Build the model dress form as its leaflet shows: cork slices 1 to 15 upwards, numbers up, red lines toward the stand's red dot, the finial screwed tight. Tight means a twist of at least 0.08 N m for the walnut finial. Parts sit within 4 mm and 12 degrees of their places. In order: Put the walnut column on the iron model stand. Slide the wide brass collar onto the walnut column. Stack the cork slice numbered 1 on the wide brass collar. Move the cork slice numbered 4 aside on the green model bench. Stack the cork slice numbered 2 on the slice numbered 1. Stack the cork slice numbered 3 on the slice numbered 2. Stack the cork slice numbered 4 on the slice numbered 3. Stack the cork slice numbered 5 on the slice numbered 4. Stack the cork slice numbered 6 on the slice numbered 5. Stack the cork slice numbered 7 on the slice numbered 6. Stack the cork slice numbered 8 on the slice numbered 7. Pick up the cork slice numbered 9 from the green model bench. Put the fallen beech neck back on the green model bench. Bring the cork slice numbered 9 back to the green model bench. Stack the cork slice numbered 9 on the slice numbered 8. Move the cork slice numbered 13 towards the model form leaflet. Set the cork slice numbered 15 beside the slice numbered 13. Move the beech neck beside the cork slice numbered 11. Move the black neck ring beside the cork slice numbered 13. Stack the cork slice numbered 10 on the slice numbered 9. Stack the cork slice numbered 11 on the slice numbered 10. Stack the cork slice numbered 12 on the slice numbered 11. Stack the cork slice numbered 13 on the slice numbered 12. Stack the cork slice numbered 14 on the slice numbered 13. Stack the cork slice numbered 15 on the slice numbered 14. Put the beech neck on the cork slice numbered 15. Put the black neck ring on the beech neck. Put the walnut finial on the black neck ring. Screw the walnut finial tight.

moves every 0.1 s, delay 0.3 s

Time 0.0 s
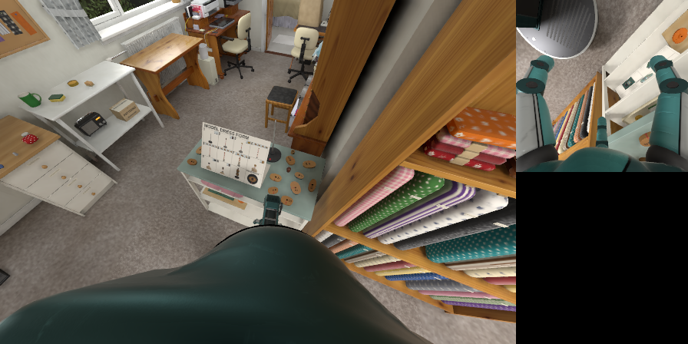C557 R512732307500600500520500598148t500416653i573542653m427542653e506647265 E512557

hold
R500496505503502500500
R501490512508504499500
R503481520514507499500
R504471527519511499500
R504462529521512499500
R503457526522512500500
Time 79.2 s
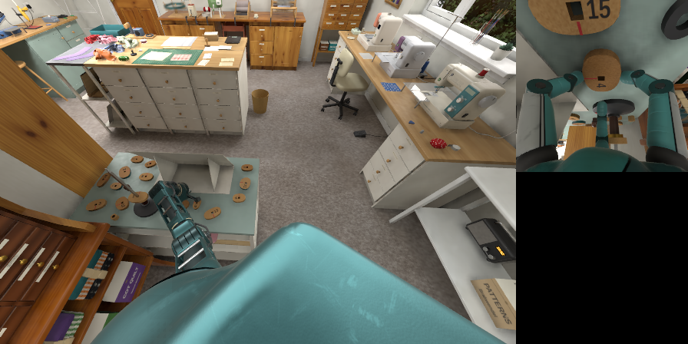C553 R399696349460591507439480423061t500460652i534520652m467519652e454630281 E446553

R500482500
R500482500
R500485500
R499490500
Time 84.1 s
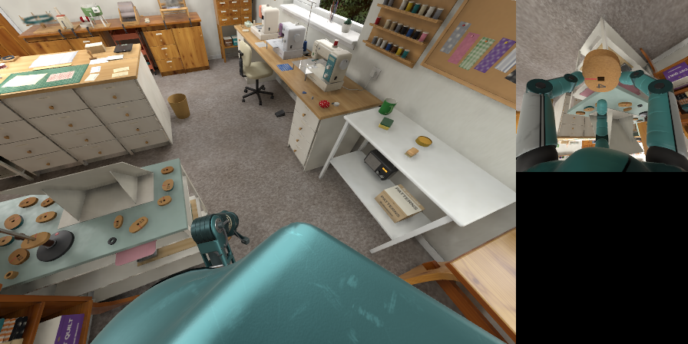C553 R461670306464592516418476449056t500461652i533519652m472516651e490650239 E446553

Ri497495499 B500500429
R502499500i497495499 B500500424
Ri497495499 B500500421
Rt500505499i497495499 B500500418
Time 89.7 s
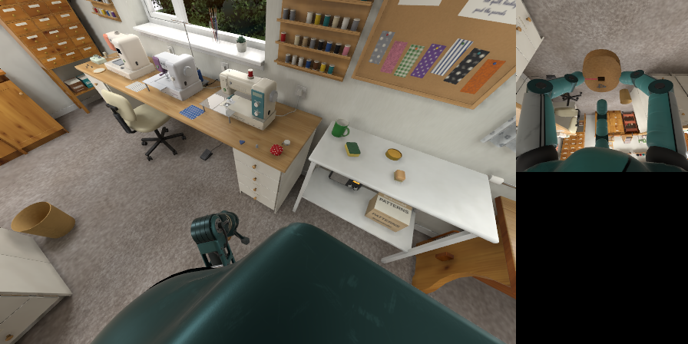C553 R461670306464592515418476449056t500461652i533519652m472516651e491650238 E446553

Ri497494499 B533501510
Ri497494499 B528500508
Ri497494499 B523500505
Ri497494499 B518500505
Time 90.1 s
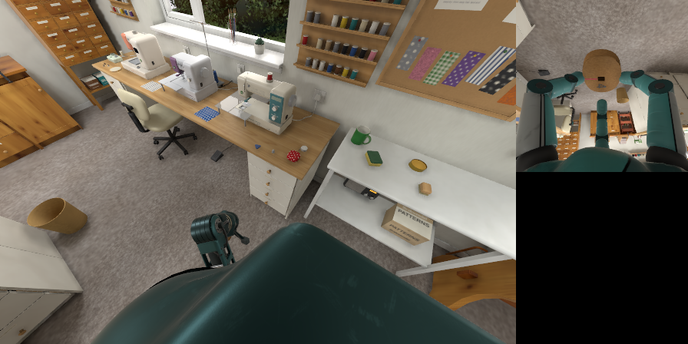C553 R462670306464592515418476449056t500461652i533519652m472516651e491650239 E446553

Ri497494499 B512500505
Ri497494499 B506500503
Ri497494499 B503500503
Ri497494499 B503500505
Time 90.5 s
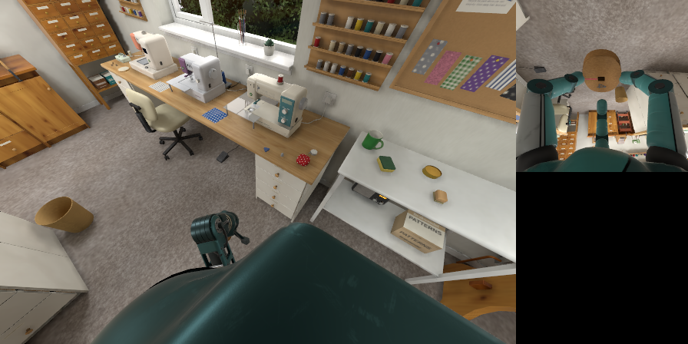C553 R462670306464592515418476449056t500461652i533519652m472516651e491650239 E446553

Ri497494499 B506500508
Ri497494499 B510500511
Ri497494499 B514500514
Ri497494499 B518501516
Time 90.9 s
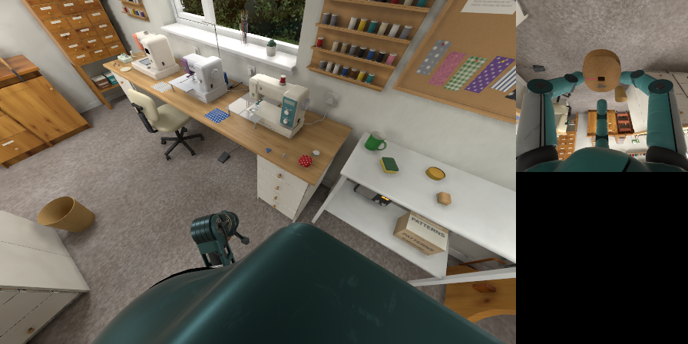C553 R461670306464592516418476449056t500461652i533519652m472516651e490650239 E446553

Ri497494499 B522501519
Ri497494499 B525501521
Ri497494499 B529501524
Ri497494499 B532501527
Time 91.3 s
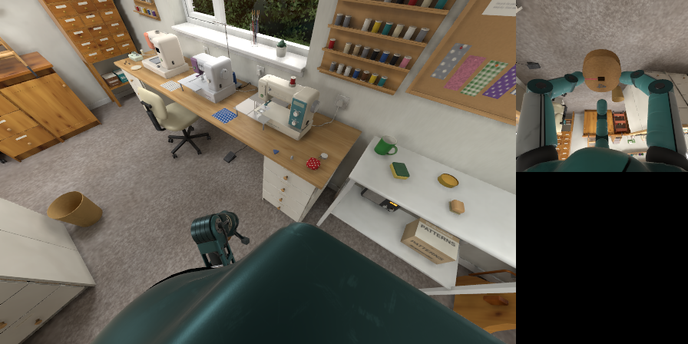C553 R461670306464592516418476449056t500461652i533519652m472516651e491650239 E446553

Ri497494499 B536501531
Ri497494499 B539501534
R499500500i497494499 B542501538
Ri497494499 B545502542
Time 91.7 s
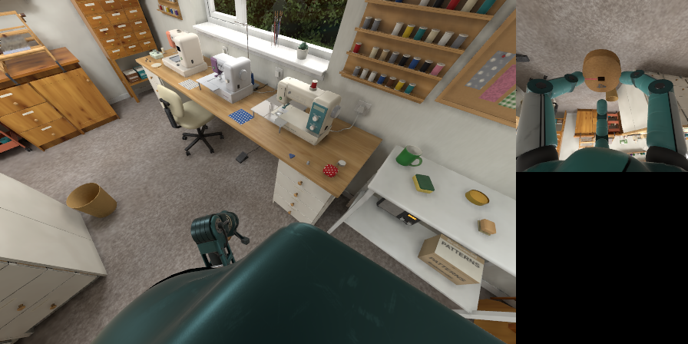C553 R461670306464592516418476449056t500461652i533519652m472516651e490650239 E445553

Ri497494499 B548502545
Ri497494499 B551502547
Ri497494499 B554503549
Ri497494499 B557503553
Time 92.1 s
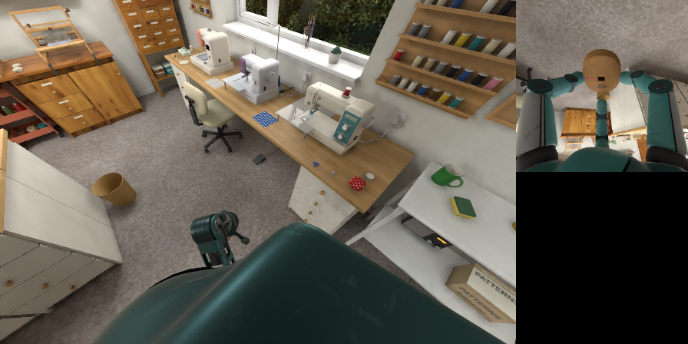C553 R461670306464592516418476449056t500461652i533519652m472516651e490650239 E446553

Ri497494499 B559503553
Ri497494499 B561503555
Ri497494499 B564504558
R499500499i497494499 B566504561
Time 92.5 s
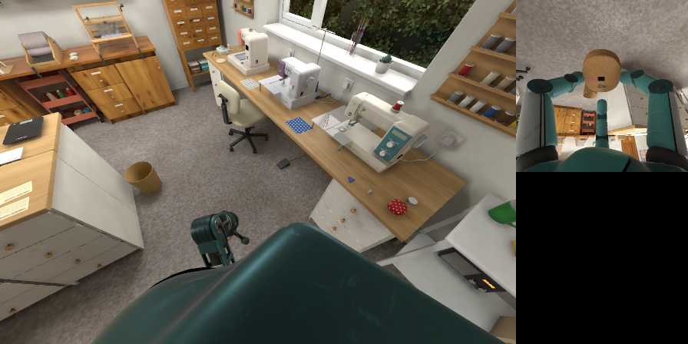C553 R461670306464592516418476449056t500461652i533519652m472516651e490650239 E446553

Ri497494499 B568504562
Ri497494499 B570504563
Ri497494499 B571504564
Ri497494499 B572505566
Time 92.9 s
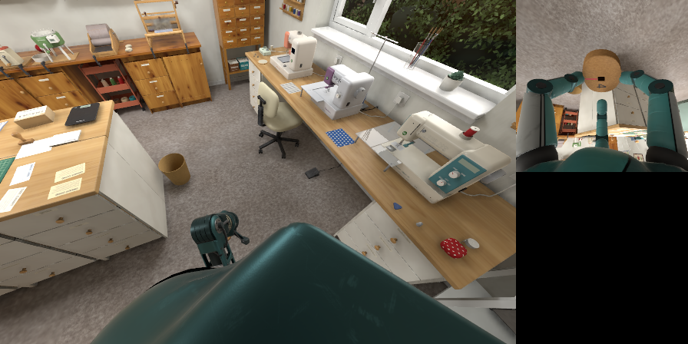C553 R461670306464592515418476449056t500461652i533519652m472516651e490650239 E446553

Ri497494499 B573505568
Ri497494499 B574505568
Ri497494499 B575505568
Ri497494499 B576506569
